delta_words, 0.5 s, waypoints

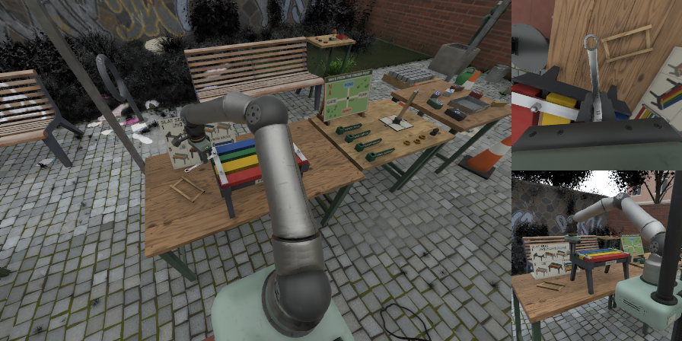R -236 593 596, 0 100 -1, -71 1 70, 13. Camera 861, 0 75 67, 100 0 0

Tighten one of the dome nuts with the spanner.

R left 18 up 1 away 32 cw 33 close 13
